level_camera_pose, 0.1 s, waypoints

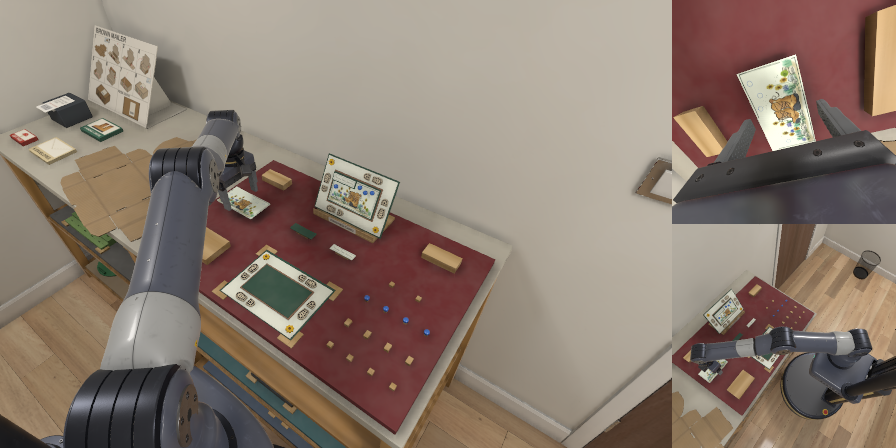R -276 700 851, 1 100 0, -59 1 -81, 91. Base. Camera 764, -1 69 72, 100 1 0
R431675463501600500441501419091 B500500500

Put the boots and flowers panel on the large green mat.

R431678463500600500441501419091
